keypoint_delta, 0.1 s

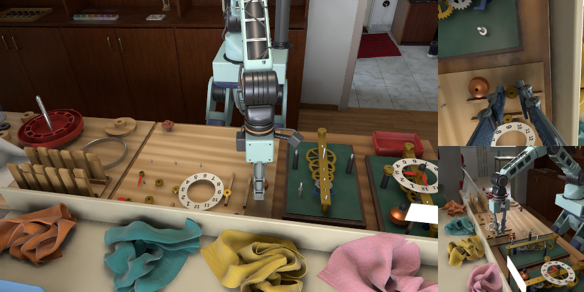R 62 607 607, 0 100 0, -6 0 -100, 24. Base. Camera 681, -4 61 79, 100 6 0

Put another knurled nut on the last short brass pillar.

R534471491487499489512499514 B500500500
